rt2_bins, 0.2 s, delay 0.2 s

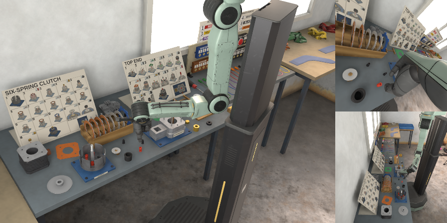R 333 130 100, -6 -2 -100, 49 -87 -1, 14, tips 20 33 149, 20 80 150, 8 52 90, -13 48 80. Base. Camera -424 1201 1178, 41 -71 -58, -84 -54 8

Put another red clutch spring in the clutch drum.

0 128 128 125 128 128 128 224 128 128 128 128 128 128 128 128 128 128 128 128 128 128 128
